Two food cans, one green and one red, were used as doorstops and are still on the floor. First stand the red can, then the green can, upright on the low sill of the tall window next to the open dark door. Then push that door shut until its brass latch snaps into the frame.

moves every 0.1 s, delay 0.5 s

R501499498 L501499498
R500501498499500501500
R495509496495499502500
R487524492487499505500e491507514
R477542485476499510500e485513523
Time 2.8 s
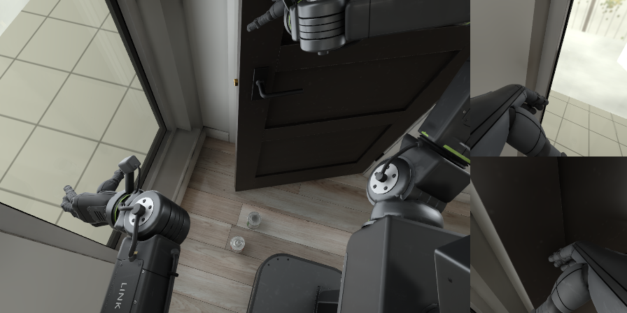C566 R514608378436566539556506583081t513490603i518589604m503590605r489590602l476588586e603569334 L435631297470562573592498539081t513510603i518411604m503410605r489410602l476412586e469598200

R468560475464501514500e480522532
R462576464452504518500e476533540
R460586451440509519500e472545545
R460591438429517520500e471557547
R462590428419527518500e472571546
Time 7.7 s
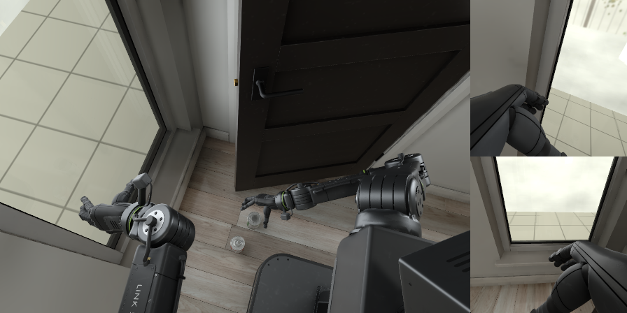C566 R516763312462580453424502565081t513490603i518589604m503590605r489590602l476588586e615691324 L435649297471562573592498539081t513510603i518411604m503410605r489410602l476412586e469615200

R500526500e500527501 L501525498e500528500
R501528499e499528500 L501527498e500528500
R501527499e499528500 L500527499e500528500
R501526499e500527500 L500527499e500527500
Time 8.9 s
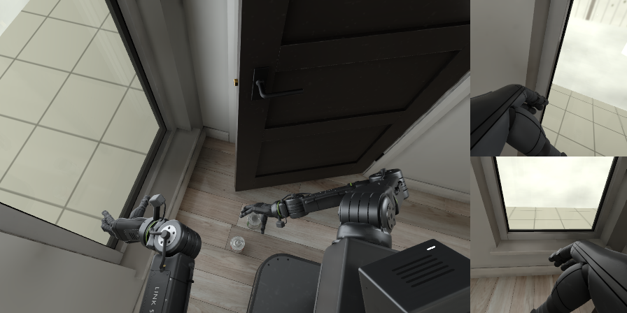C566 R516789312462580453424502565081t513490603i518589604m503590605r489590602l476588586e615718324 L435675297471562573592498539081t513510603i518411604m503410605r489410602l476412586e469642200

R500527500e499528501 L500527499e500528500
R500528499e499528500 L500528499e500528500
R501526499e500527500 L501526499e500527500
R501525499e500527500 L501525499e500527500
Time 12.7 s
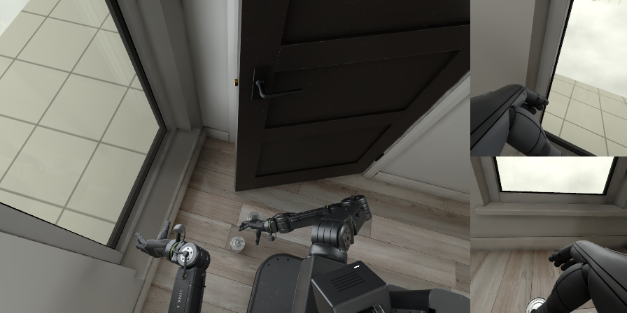C566 R516855312462580453424502565081t513490603i518589604m503590605r489590602l476588586e615785324 L435741297471562573592498539081t513510603i518411604m503410605r489410602l476412586e469709200

R500527499e500528500 L500527499e500528500
R500527500e499528500 L500527499e500528500
R500526500e499527501 L500526499e500528500
R500526500e500527501 L501526499e500527500
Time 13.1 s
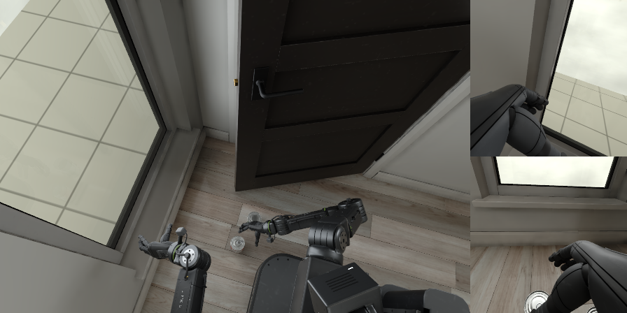C566 R516866312462580453424502565081t513490603i518589604m503590605r489590602l476588586e615794324 L435752297471562573592498539081t513510603i518411604m503410605r489410602l476412586e469718200

R500525499e500527501 L501525499e500527500
R500522499e501525502 L501522499e501525500
R500515500e502519502 L500515499e501519500
R500508500e501511502
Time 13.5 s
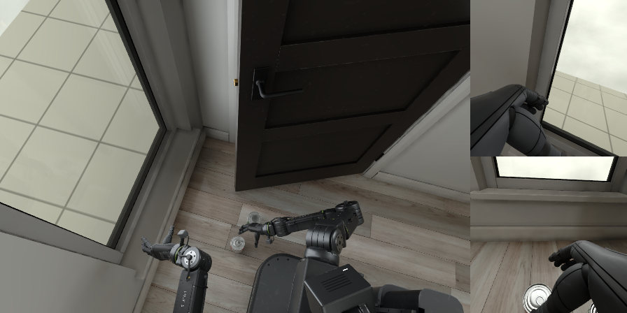C566 R516874312462580453424502565081t513490603i518589604m503590605r489590602l476588586e615803323 L435760297471562573592498539081t513510603i518411604m503410605r489410602l476412586e469727200

Re500504501
hold
hold
hold
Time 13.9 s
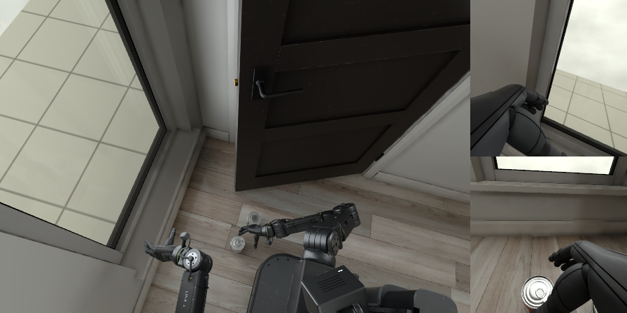C566 R516883312462580453424502565081t513490603i518589604m503590605r489590602l476588586e615812324 L435770297471562573592498539081t513510603i518411604m503410605r489410602l476412586e469736200

hold
hold
Rt500496499i500505498m500502499r500501500
Rt500489494i500513493m500509495r500505497l500502498
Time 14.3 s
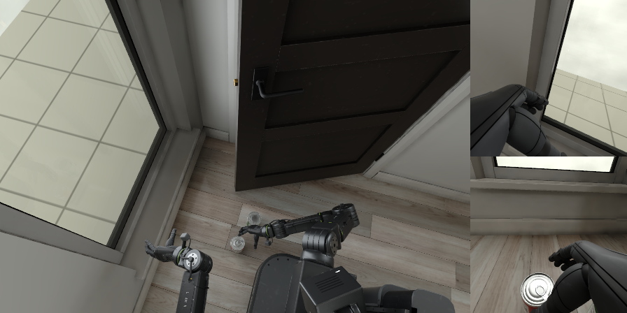C566 R516885312462580453424502565081t513490603i518589604m503590605r489590602l476588586e616815324 L435771297471562573592498539081t513510603i518411604m503410605r489410602l476412586e469738200

Rt499484490i500515490m500513492r500511493l499508494
Rt499484488i500515489m500518488r500518488l499511491
Rt499489491i500512490m500513490r500513491l498516485
Ri500507493m500508493r500509493
Rt501497497i500503497r500505496
hold
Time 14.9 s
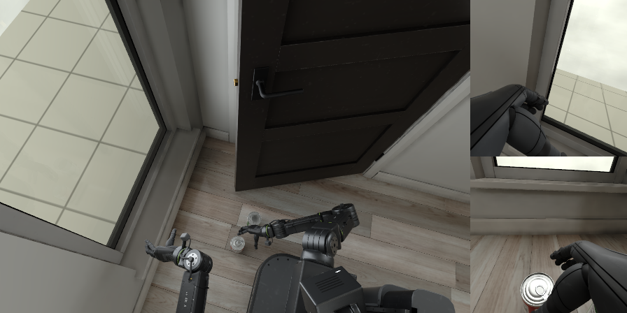C566 R516886312462580453424502565081t512483600i518596601m503595603r489593601l477588585e616815324 L435771297471562573592498539081t513510603i518411604m503410605r489410602l476412586e469738200

R499502501t501503503i500495504m500496504r500495504l501495505
R495510504t500509507i500489508m500490508r500488509l502490510
R489520506500499500500t500511509i500488509m500488509r500487509l501490509
R484530507500499501500t500509507i500490508m500489508r500494504
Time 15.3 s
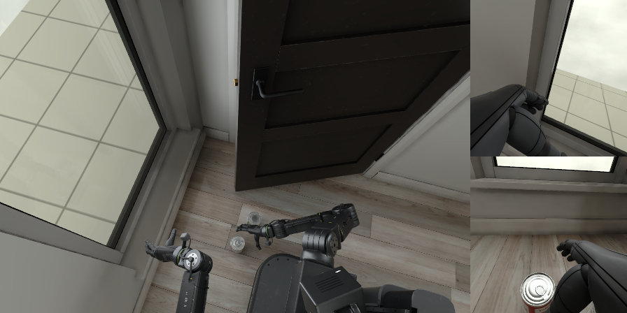C566 R516886312462580453424502565081t511470590i518610590m503610592r489608591l475602574e616815324 L435771297471562573592498539081t513510603i518411604m503410605r489410602l476412586e469738200

R482536507500499502500t500506504i500496503m500495503r500496503
R481539504500499502500t500504502i500496502m500497502
R482539500500499502500t500503502i500493503m500497501r500494504l500499501
R484536497500499501500t500493495i500498501m500499500r500494503l500497502
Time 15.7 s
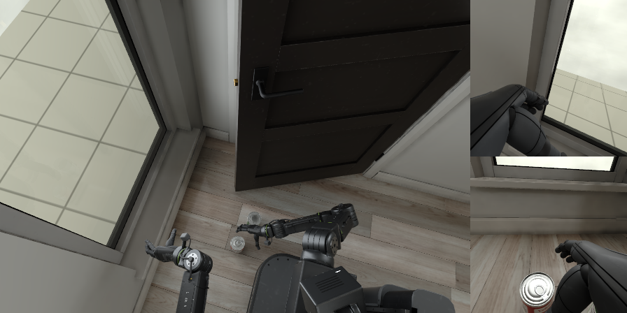C566 R515887313462580453424502564081t512474594i518603595m503604596r489603595l476596580e615815324 L435771297471562573592498539081t513510603i518411604m503410605r489410602l476412586e469738200

R488531494t500499500i500495503m500495503r500494503l500497502
R491524494t500508504i500496503r500495501
R493517494t500509505r500497501
Rt500509503m500496501
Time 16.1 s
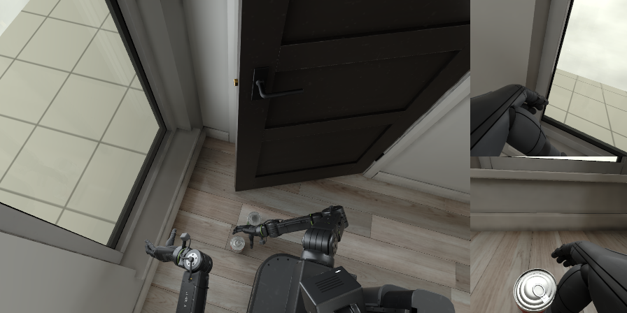C566 R509899315461579452423501563081t512482600i518596600m503596601r489597599l477591584e607822324 L435771297471562573592498539081t513510603i518411604m503410605r489410602l476412586e469738200

Rt500516504i500493502m500496500r500496500l500497502
Rt501527504i499487503m500494500
Rt501531505i499486504m500494501
Rt501544501i499477504m500491501
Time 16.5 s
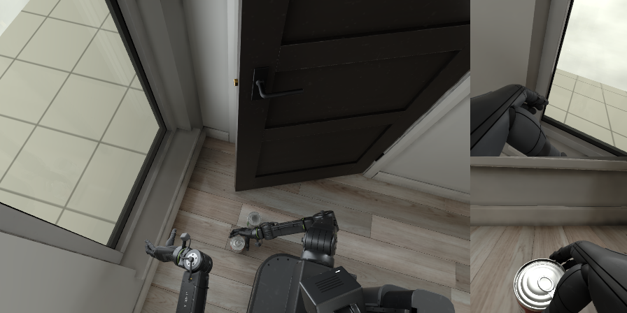C566 R505909313461579452422500563081t512484601i518590604m503592604r490590602l477588586e598828320 L435771297471562573592498539081t513510603i518411604m503410605r489410602l476412586e469738200

Rt501545497i498472503m500491501
Rt501543496i498469503m500491501r500498500l500499501
Rt501542496i498467503m500491501
hold
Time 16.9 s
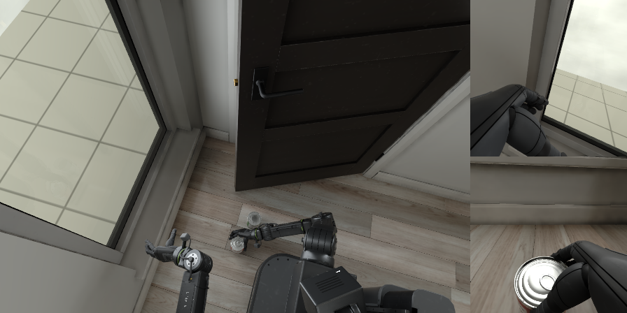C566 R504911313461579452422500563081t513492604i518588605m503586605r490585602l477585587e596829319 L435771297471562573592498539081t513510603i518411604m503410605r489410602l476412586e469738200

hold
R497488502
R492475504
R480459507
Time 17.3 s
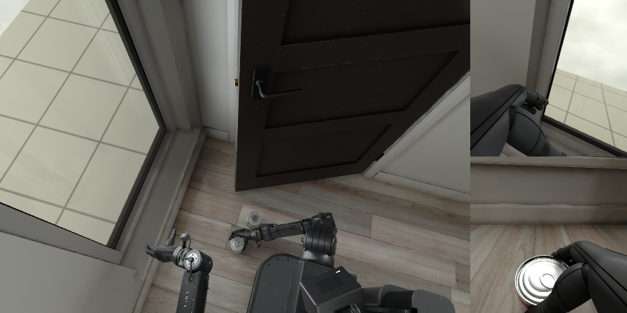C566 R504911313461579452422500563071t514500606i519586605m503582606r490584602l477584588e596829319 L435771297471562573592498539081t513510603i518411604m503410605r489410602l476412586e469739200

R470449510
R462444512499501501500 L501499499
R457444514499502501500
R454445514499503501500
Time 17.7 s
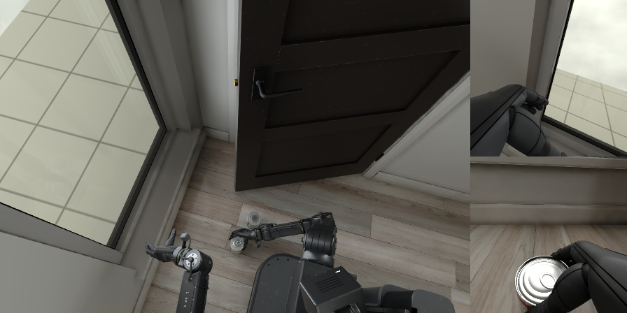C566 R504910313462579452422500563071t512500606i519586605m503582606r490583602l477583588e596829319 L435772297471562573592497539081t513510603i518411604m503410605r489410602l476412586e469739200

R452447514
R452448514500503500500
R451449514500503500500t506542496i497468502m501491500
R451449514500503501500
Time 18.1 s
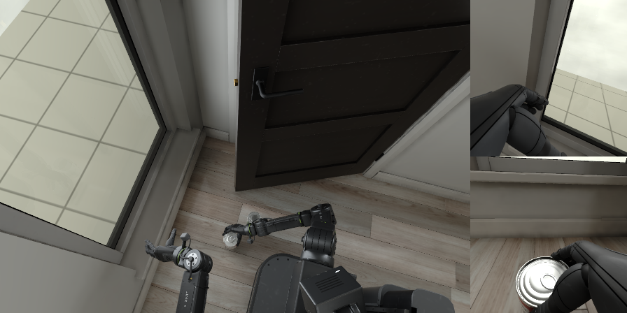C566 R494894316461579452423500563071t510500605i519586605m503582606r490583602l477584588e596825327 L435772297471562573592498539081t513510603i518411604m503410605r489410602l476412586e469738200

R450450514500504501500e459493514
R450451514500504501500
R449451514500504501500
R448452514500505501500
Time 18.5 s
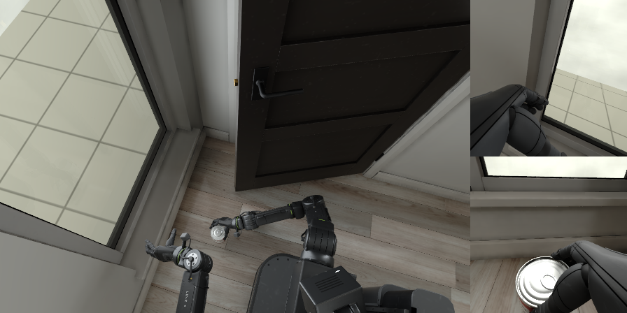C566 R478877321460578453425501566071t510500605i519586605m503582606r490583602l477584588e587822336 L435772297471562573592498539081t513510603i518411604m503410605r489410602l476412586e469738200

R447453514500505501500
R446455514501505501500
R445457514501506500500
R443461514501507500500
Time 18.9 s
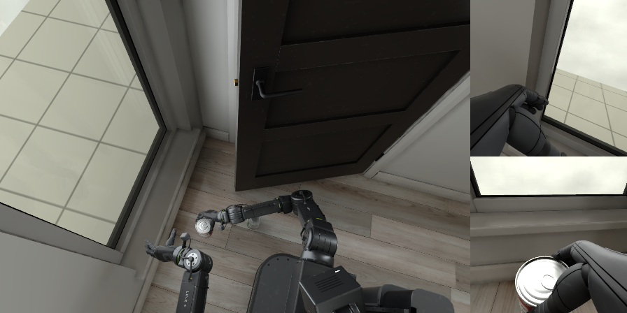C566 R462862327457578454428501569071t512500606i517585605m503581606r490583602l477584588e574820341 L435772297471562573592498539081t513510603i518411604m503410605r489410602l476412586e469738200

R441464514500507500500e439483486
R438470514501508501500e437479481
R437476515501509501500e436475476
R441487514501510500500e440474471
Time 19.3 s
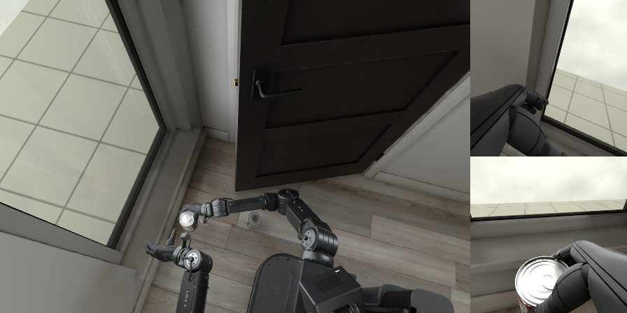C566 R444847332455578457431501573071t512500606i517585605m503581606r490583602l477584588e558818341 L435772297471562573592498539081t513510603i518411604m503410605r489410602l476412586e469738200

R449496512501510500500e446474469
R462505508502510500500e458478472
R474510505502509500500
R486509503t503542496m502491500
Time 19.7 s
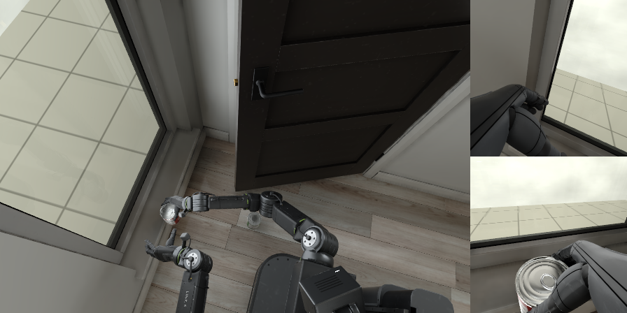C566 R424837337452578460437501578071t512500606i517585605m503581606r490583602l477584588e538813337 L435772297471562573592498539081t513510603i518411604m503410605r489410602l476412586e469738200

hold
hold
hold
hold
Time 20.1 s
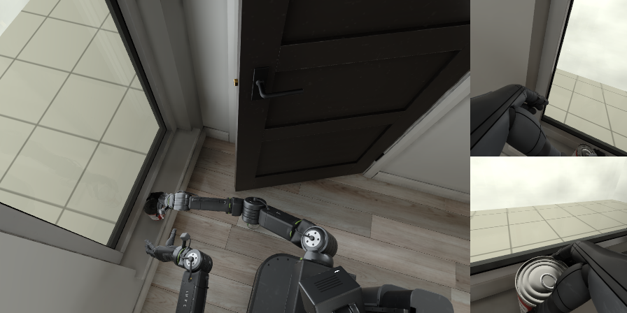C566 R408836342448578466446501584071t512500606i517585605m503581606r490583602l477584588e520805329 L435772297471562573592498539081t513510603i518411604m503410605r489410602l476412586e469738200

hold
R502500499
R502502499
R503504499
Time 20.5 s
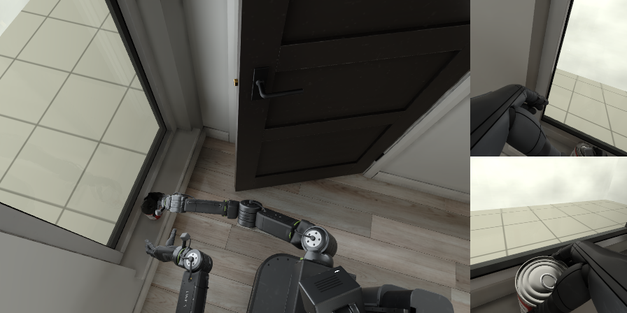C566 R405838342447579469449500586071t512500605i517585605m503581606r490583602l477584588e515802325 L435772297471562573592498539081t513510603i518411604m503410605r489410602l476412586e469738200

R503505499t503541497i499469502
R503505499
R502505499
R501498500
hold
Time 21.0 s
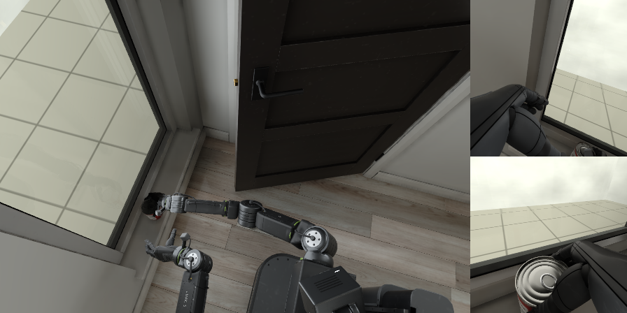C566 R405839342447579469449500586071t512500605i517585605m503581606r490583602l477584588e516803325 L435772297471562573592497539081t513510603i518411604m503410605r489410602l476412586e469738200

hold
hold
hold
R501498499
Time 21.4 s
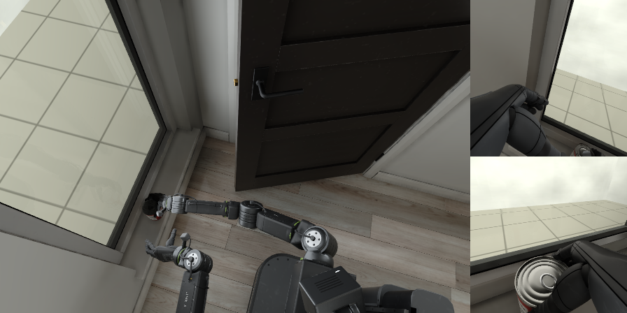C566 R406841342446579469449499586071t512499605i518585606m504581606r490583602l477584588e516803325 L435771297471562573592498539081t513510603i518411604m503410605r489410602l476412586e469738200

R501499499t502537498i498472502m500493500
Rt501517501i499487502m500497500
R501500500t500499500i501500500m501500500
Ri500501500m500501500r500501500l500501500
R501499500t500499500i500502500m500502500r500502500l500502499
R502497500i500501500m500503500r500503500l500502499
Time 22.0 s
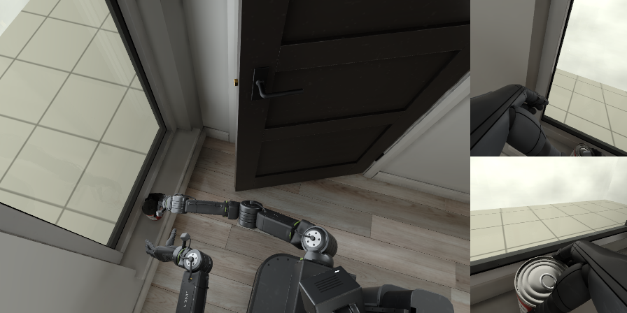C566 R406840342447579469449500586071t512499605i518585606m504581606r490583602l477584588e516803325 L435772297471562573592498539081t513510603i518411604m503410605r489410602l476412586e469738200

R502496501t501499500i500501499m500504500r500505500l500503498
R507489503t501491496i499508495m500511497r500511497l500507495
R514481506499500500500t501488494i499510493m500511496
R528477511t501490494i499509494
R545478516t500496498i500502498
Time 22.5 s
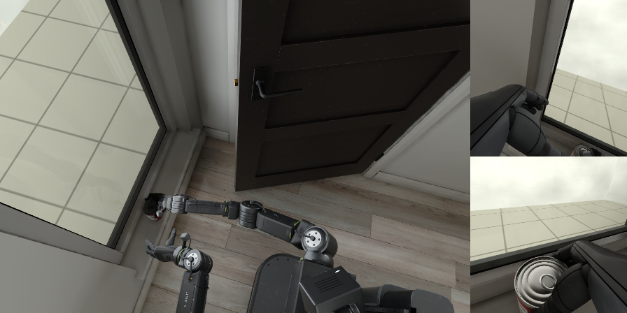C566 R406840342447579469449500586079t512494604i518589604m504583606r490585602l477584588e516803325 L435771297471562573592498539081t513510603i518411604m503410605r489410602l476412586e469738200

R558488517499500500500i500499501
R566500516
R568513514498499501500e567517531
R568522511e569513526
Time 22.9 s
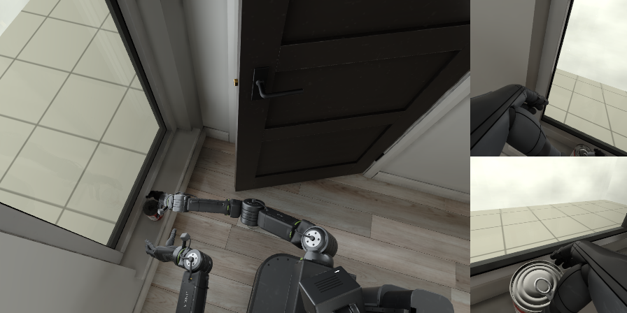C566 R409837344447579469450500586081t513485600i517595601m504594603r490595600l477589585e518804327 L435772297471562573592497539081t513510603i518411604m503410605r489410602l476412586e469738200

R567528509499500501500e569509521
R566531507e567506516
R566533506
R565533505499500500500
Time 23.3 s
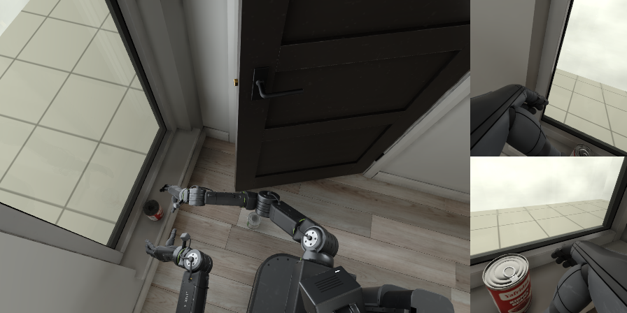C566 R424833348446578469450501587081t513483600i517596600m504595602r490596599l477589585e534811337 L435772297471562573592498539081t513510603i518411604m503410605r489410602l476412586e469738200

R565533504499500501500
R565533504
R566534503499501501500
R566533503
